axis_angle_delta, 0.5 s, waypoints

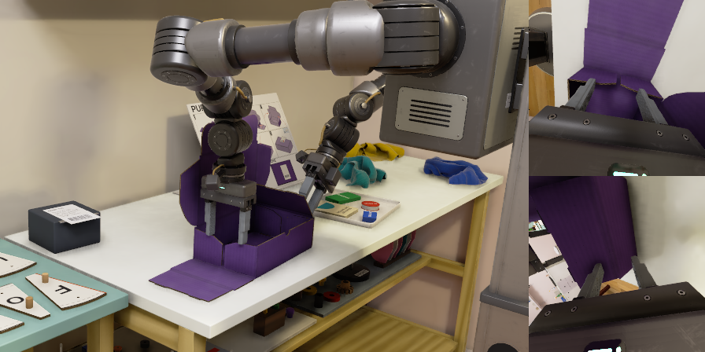R 445 -126 890, 2 65 -76, 4 -76 -65, 50. L 475 135 881, -1 0 -100, 100 5 -1, 73. Camera -382 1250 1390, 55 -80 -26, -81 -58 6

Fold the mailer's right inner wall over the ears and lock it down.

right position: 0.6 0.9 -0.3; rotation: -0.83 -0.39 -0.39 0.4; gripper: 5.0
left position: 0.0 0.1 -1.1; rotation: 0.14 0.99 -0.02 0.6; gripper: 7.4
